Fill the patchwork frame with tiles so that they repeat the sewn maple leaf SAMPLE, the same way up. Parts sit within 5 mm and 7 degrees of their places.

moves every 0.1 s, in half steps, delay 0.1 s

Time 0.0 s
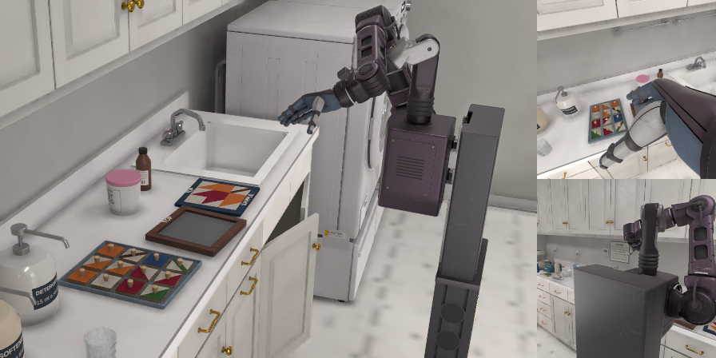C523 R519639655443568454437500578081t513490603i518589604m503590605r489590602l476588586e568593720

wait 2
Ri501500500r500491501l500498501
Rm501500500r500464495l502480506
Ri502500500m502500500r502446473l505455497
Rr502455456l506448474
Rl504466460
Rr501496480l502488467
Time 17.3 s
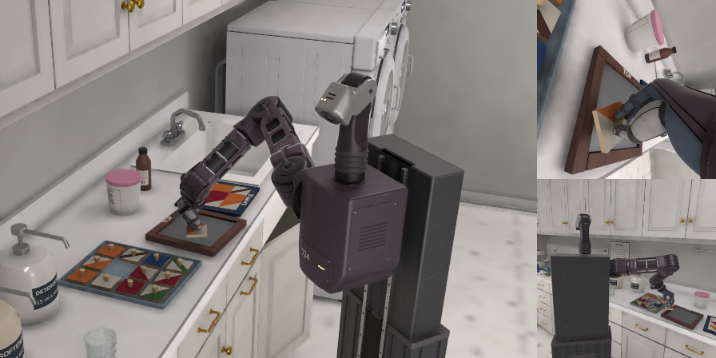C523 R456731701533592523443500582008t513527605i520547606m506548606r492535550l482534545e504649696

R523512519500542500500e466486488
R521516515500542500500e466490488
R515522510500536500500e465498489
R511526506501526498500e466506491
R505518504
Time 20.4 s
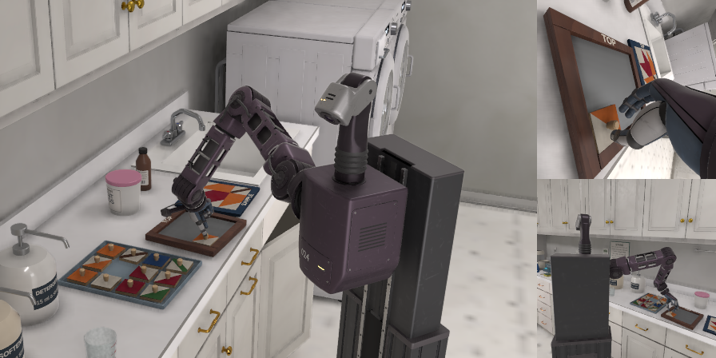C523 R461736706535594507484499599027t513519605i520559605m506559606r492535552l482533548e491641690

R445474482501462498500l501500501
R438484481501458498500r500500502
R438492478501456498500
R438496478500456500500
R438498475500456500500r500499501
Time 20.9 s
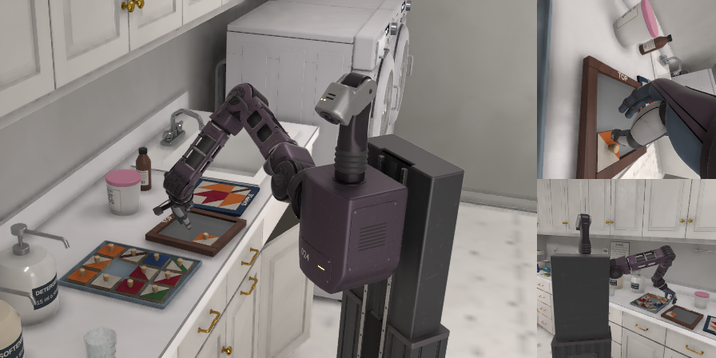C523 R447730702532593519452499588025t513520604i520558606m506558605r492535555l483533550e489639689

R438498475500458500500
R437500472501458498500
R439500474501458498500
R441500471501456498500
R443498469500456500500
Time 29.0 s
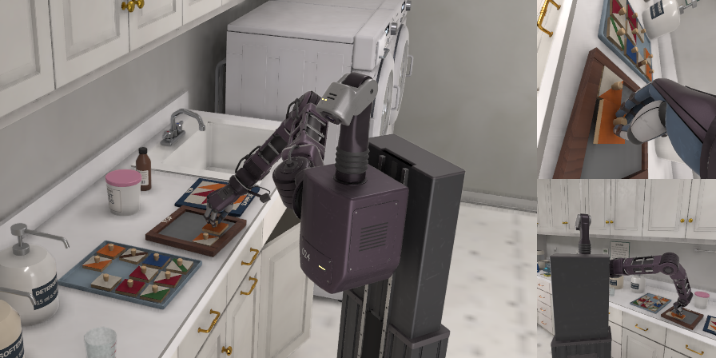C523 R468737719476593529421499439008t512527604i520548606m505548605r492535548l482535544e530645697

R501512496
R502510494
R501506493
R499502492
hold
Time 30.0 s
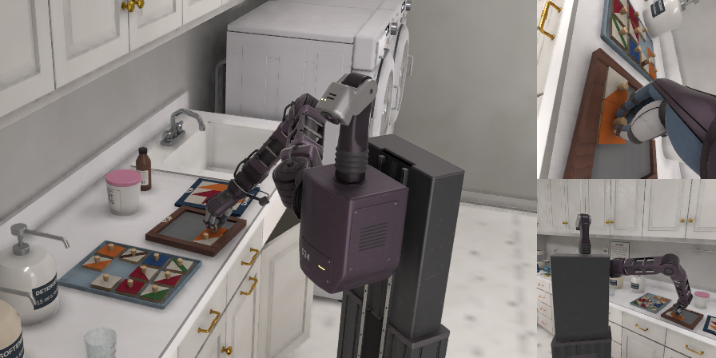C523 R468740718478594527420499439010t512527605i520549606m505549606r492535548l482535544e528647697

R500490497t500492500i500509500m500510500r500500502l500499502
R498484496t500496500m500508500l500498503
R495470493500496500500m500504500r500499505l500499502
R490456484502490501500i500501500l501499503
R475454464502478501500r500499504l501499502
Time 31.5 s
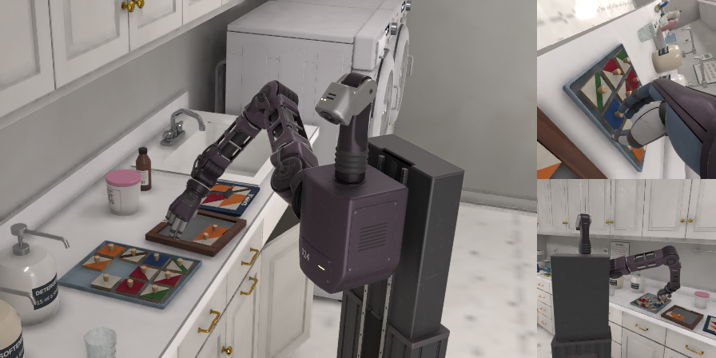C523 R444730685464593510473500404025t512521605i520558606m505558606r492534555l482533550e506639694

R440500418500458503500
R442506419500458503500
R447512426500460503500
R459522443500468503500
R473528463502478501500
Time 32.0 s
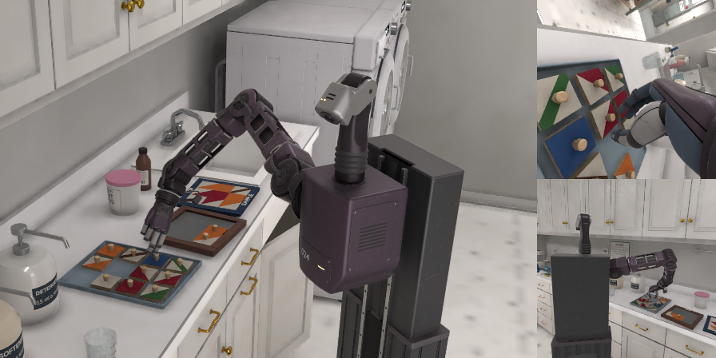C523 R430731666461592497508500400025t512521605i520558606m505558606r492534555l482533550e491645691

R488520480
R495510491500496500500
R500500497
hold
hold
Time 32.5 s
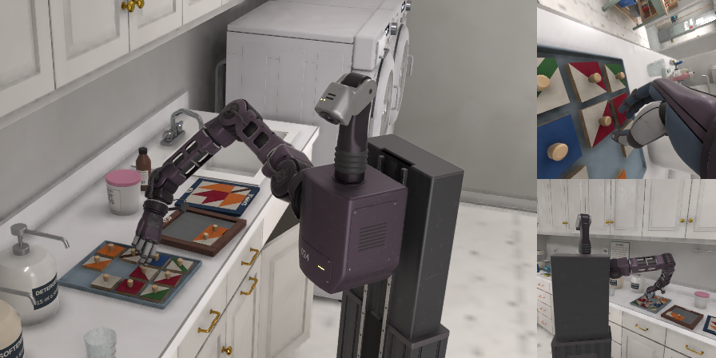C523 R426735661461592493517500402025t512521605i520558606m505558606r492534555l482533550e486650690

R503514500499500502500
R504528498
R504536498
R501532498502498501500t500506500i500493500m500494500
R501520498
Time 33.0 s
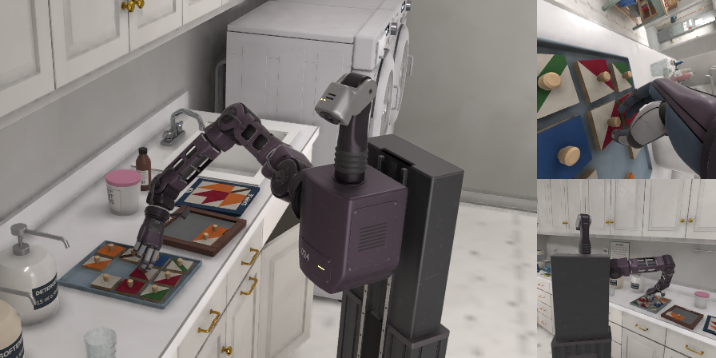C523 R427740661461592492518499402025t512521605i520558606m505558606r492534555l482533550e485653690

R501510498i500493500m500494500
Rt500505500i500493500m500494500
Rt500505500i500493500m500494500
Rt500503499i500492499m500494499
Rt501503499i499496499m500498499
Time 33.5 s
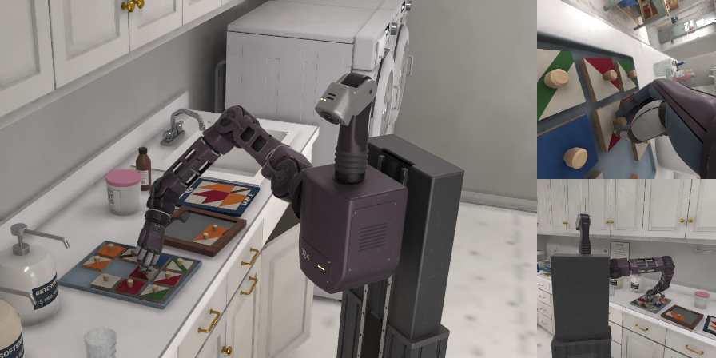C523 R427742661460591493518500402009t512527605i521548607m505549606r492534555l482533550e484655690

Rt501509497i499496498m500497498r500500499l500500499
R500496497r500500497l500500498
R500478497500502500500t501509498m500498499
R501460498500506500500t501507498l500500498
R505450507500520500500r500500498l500500498
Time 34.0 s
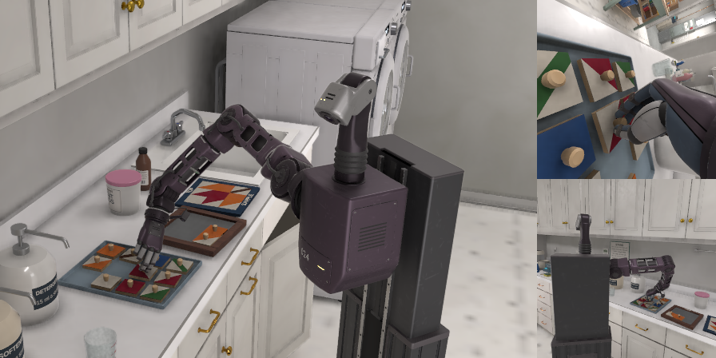C523 R427740661460591493518500402008t512527605i521547606m505548606r492534553l482533548e485654690

R510452516500532500500
R516460528500542500500
R519470536500544500500r499501499l500501499
R521482540500544500500
R522490543500542500500
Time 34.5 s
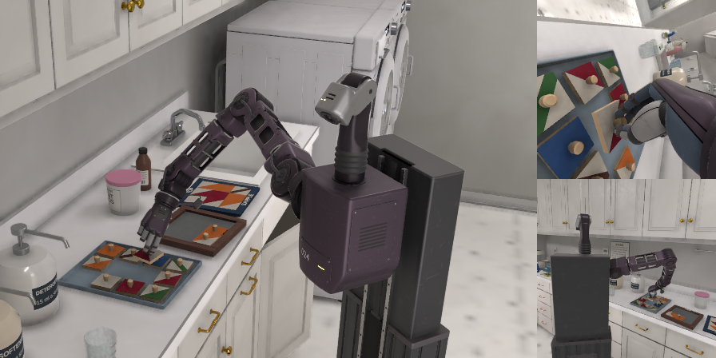C523 R430731668460591505489500401008t512527604i521547606m505549606r492534551l482534546e492643692

R522496546500542500500t501508498m500497498r500500499
R522498549500542500500t501507498
R522500546500542500500l501500499
R522500546500544500500
R522500543500542500500m500497499
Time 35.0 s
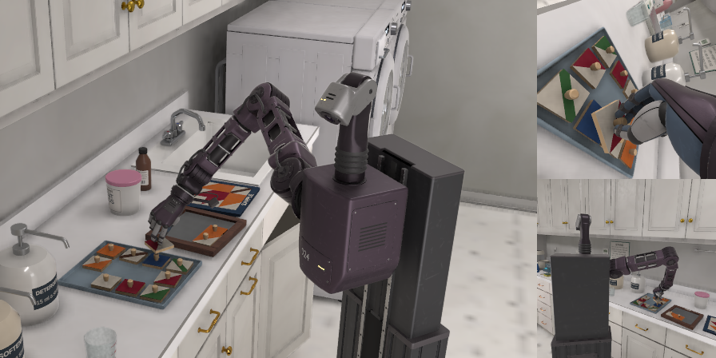C523 R435730680464592518455500411008t512527604i521547606m505549605r492534550l482534545e503640694

R520498545500542500500
R520498545500542500500
R522498546501544498500
R522500546501544498500
R520500545501542498500
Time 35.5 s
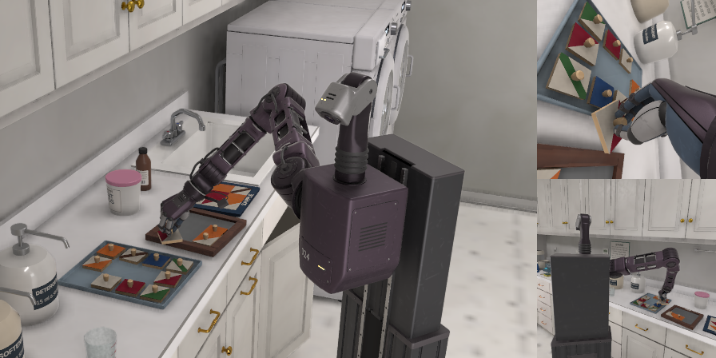C523 R441730692473592529426500433008t512527604i521547606m506549605r492534550l482534545e513641696

R520500545502542501500
R519500546502542501500
R519500546500542500500
R519504546500542500500
R519512544500544500500
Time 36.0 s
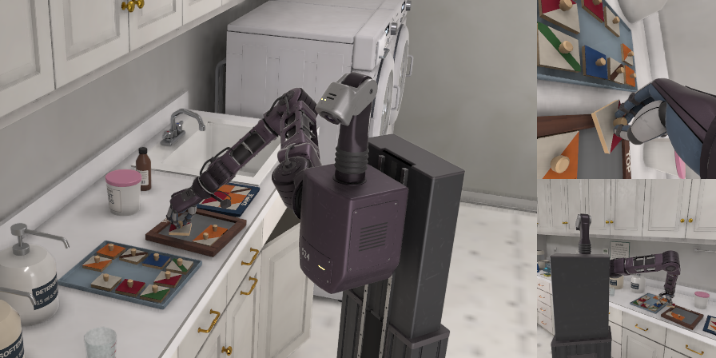C523 R446731704485592537407500462008t512527604i521547606m506549605r492534550l482534545e521643697

R517518539500542500500
R511526527501534498500
R506530515501524498500
R502522504
R500508500
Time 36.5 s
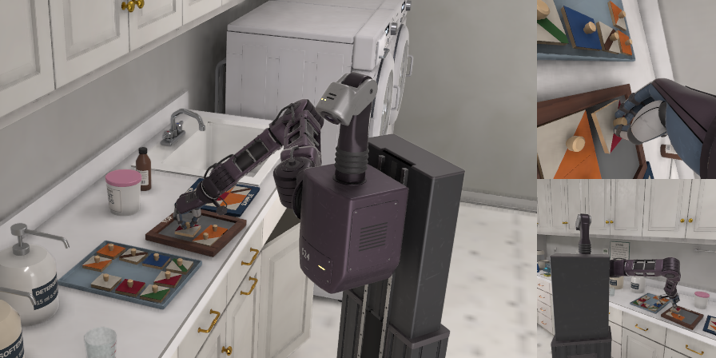C523 R449736711496592540401500490008t512527604i521547606m506549605r492534550l482534545e525651698

hold
hold
hold
R497500497495510503500t502507499
R495502496491516505500
R497502497492514504500
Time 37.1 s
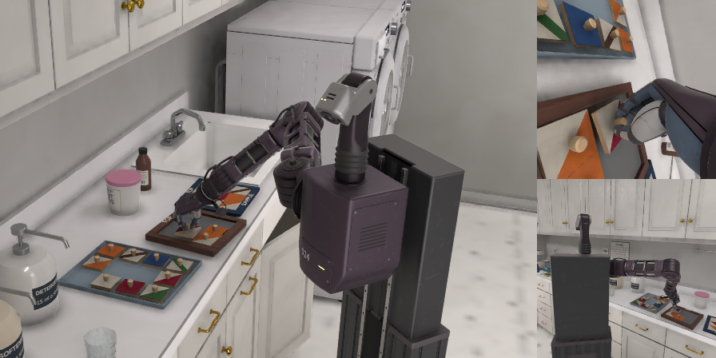C523 R449737712496592539400499492008t512527604i521547606m506549605r492534550l482534545e525653698

R497504497
R500508497
R500512497
R501512496
R502508494
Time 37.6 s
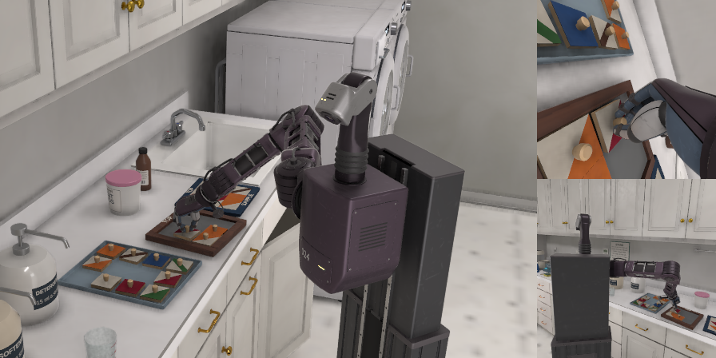C523 R449739711497593536400498498008t513527605i521547606m506549605r492534550l482534545e526655699

R503506493
R503504493
hold
Rt501505498i499497499m500498499
Rt501502500i500499500m500499500
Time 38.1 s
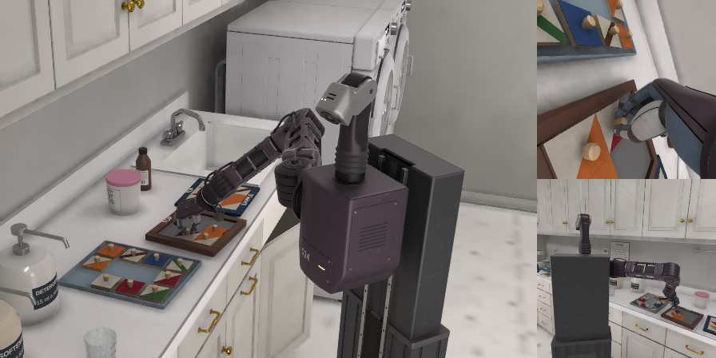C523 R450740711497593536400498498008t512527605i521547606m506549605r492534550l482534545e526657699

Rt500499500i500501500m500501500
R500498497t500497500i500503500m500503500
R500496497t500495500i500505500m500505500
R500492497t501491499i500513499m500510499r500500502l500500501
R498486496t500495500i499509500m500507500r500500503l500500502
R496470492500498500500t500498500i499505500r500500503l500500503
R491456485500492500500t500501500i499500500r500500503
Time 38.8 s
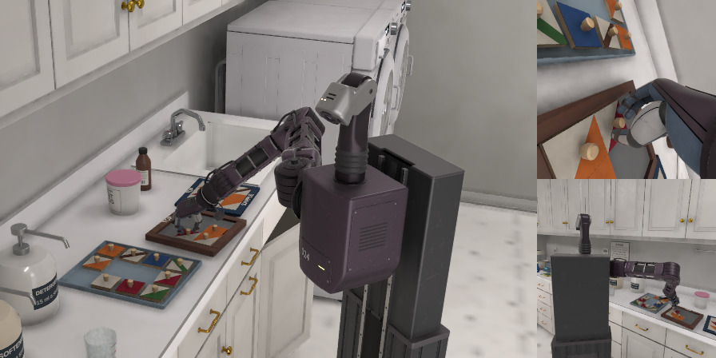C523 R450739710497593536400498498026t513520605i521558606m506558605r492534551l482534546e526656699

R475454464500480500500m500499500
R457464439503470500500r500500502l500500501
R442478419503462500500
R437490410503458500500
R435496409503456500500l500499501
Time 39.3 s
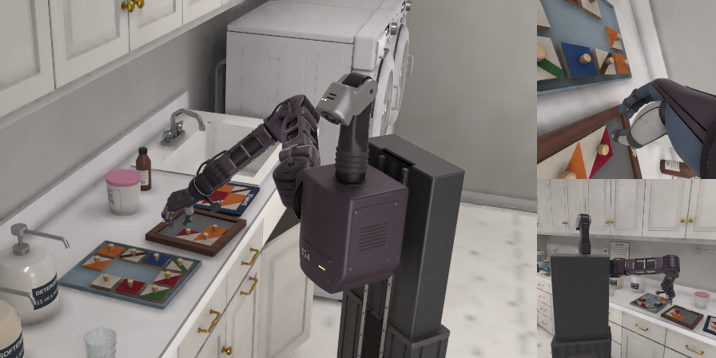C523 R442730701491593536402498481025t513521605i520558606m506558605r492534555l482534549e521648698

R435500409503458500500
R435500409504458501500
R435500409503458503500
R435498409503458503500
R435498409502458501500
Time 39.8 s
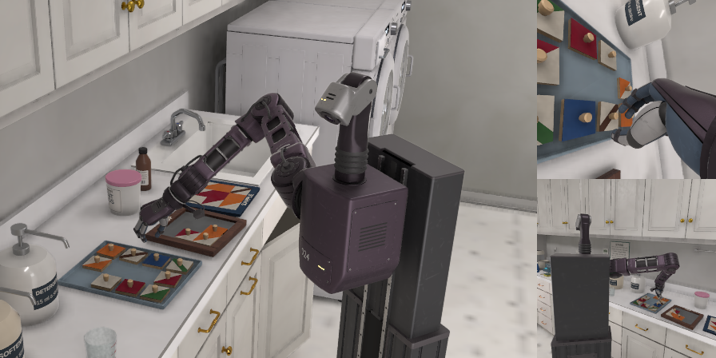C523 R428730681480592533413499451025t513521605i520558606m506558605r492534555l482533550e504647696

R435500409503458500500
R435502411502458501500
R438506414503458503500
R444510423502462504500e431520467
R460520442500472503500
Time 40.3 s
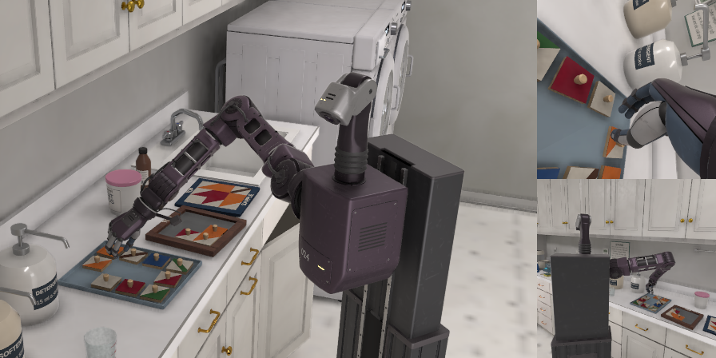C523 R411730658468591525438500422025t513521605i520558606m506558605r492534555l482533550e484648689

R475526461500482503500
R488520480502490501500
hold
R503500497
hold
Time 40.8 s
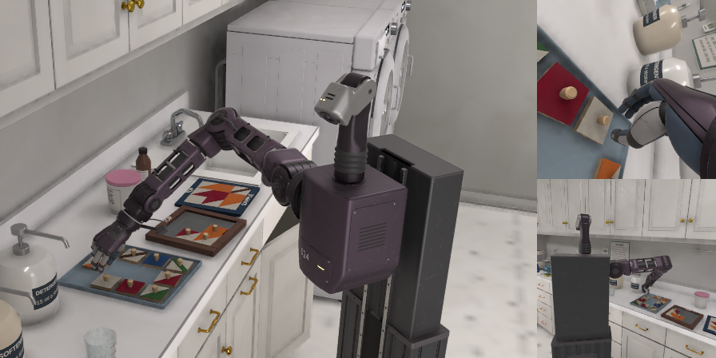C523 R404735650464591521450500413025t513521605i520558606m506558605r492534555l482533550e477655686

hold
R505516497500498500500
R509532495
R509540495
R504532495t500506500i500494500m500495500
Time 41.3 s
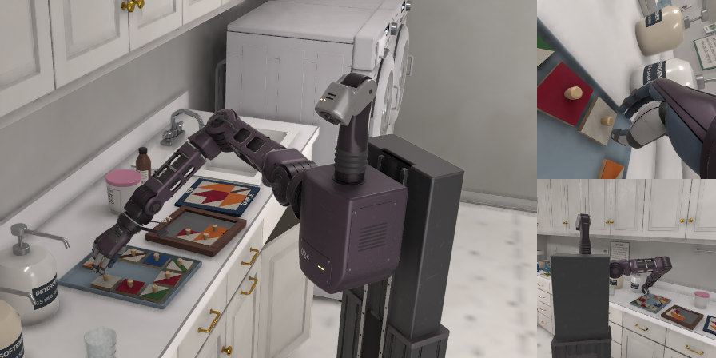C523 R404737650464591521451500413025t513521605i520558606m506558605r492534555l482533550e477657686

R503520497
R503510497i500494500m500495500
Rt500505500i500493500m500494500
Rt500505500i500494500m500495500
Rt500505500i500493500m500494500
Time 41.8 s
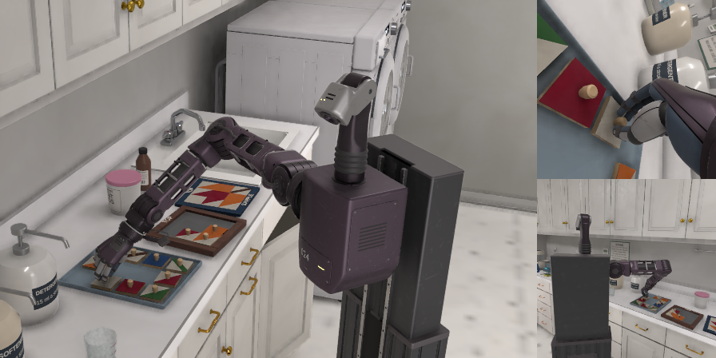C523 R405742649464591521451500413014t513526605i520552606m506552605r492534555l482533550e477661686

Rt500502499i500497499m499498499
Rt500507497i499496498m499497498
R501496498t501510497i499496498m499497498r500500498l501500498
R501478498t501511497m500496498
R504458501i499495499r500500498
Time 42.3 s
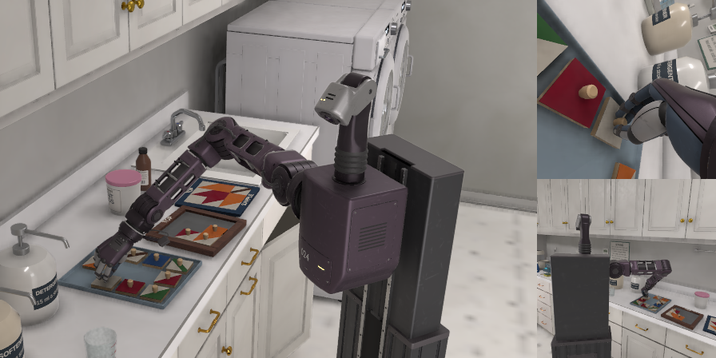C523 R405742649464591521451500413008t512527605i520547606m505549605r492534555l482533550e477661686

R515444517500502500500t501509497i499495498r500500498l501500498
R522442536500504500500t501508498r500500498e522422502
R528458554500504500500e540458517
R530478558500504500500r500500498l500500498
R533494558
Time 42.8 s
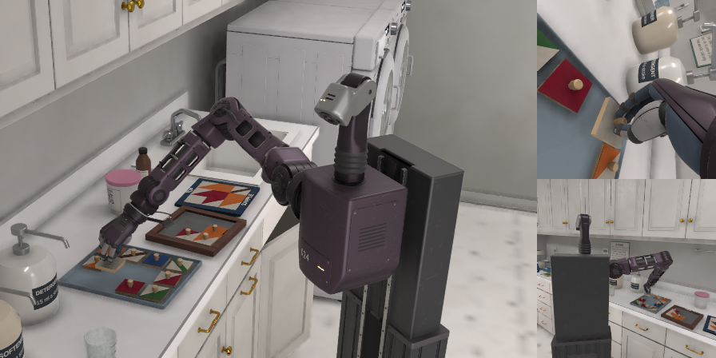C523 R407732654464591521449500414008t513528605i521547606m505549605r492534552l483533546e481647687

R535496567500504500500
R541496582500504500500r500501498l500501499
R548498596500506500500
R552500607500506500500
R554500611
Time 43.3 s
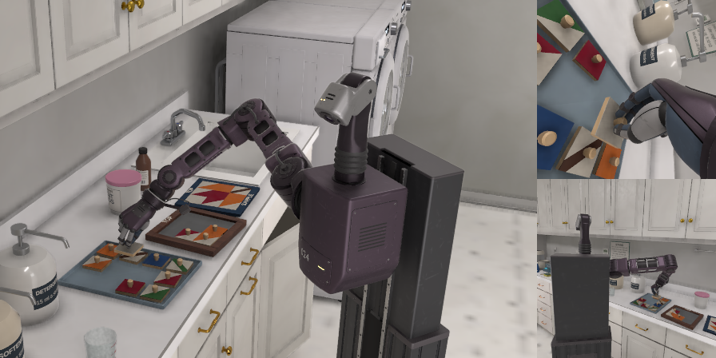C523 R416730672464591522447500415008t513528605i521547605m505549605r492535549l482534544e497651695

R554500611501504498500
R554500608
R552500607
R551504603500500500500
R544514592e526552500
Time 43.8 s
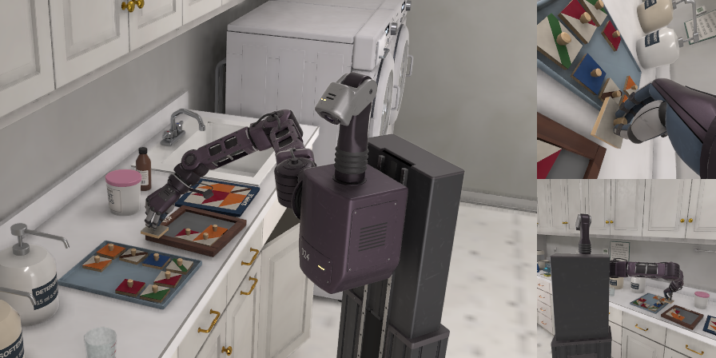C523 R430730701465591523444500417008t513528605i521547605m505549605r492535549l482534544e514659699

R533524571e511556499
R520532542
R509530518
hold
hold
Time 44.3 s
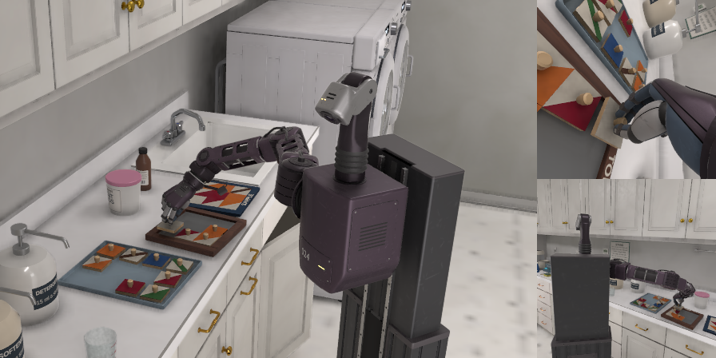C523 R437736717465591523444499417008t513528605i521547605m505549605r492535549l482534544e517670699

R500498497
hold
hold
R498496496497500495500
R497494497490498490500
R496492499489498486500e466508498
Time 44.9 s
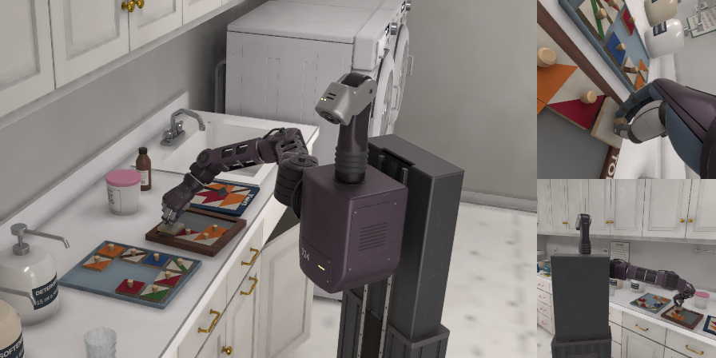C523 R437737717466591522444499417008t513528605i521547605m505549605r492535549l482534544e516670699

R494492501487498484500e463514495
R494492501485498483500e457512493
R496494499485498483500t502509497i498495498r500501499e452506492
R496496499490500490500
R497500497
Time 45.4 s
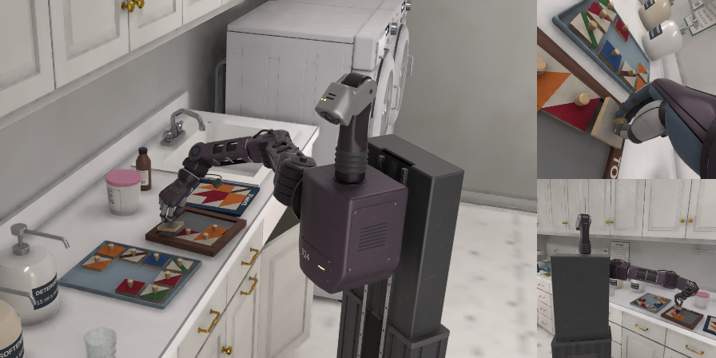C523 R437736717478597511445497416008t513528605i521547605m505549605r492535549l482534544e508672698

R500506497
R503510497t501508498i499495499m500497499l500501500e493516499
R501512496t501507498i499496499r500500501e494516498
R501510496l500500501e497514497
R499506494r500499502
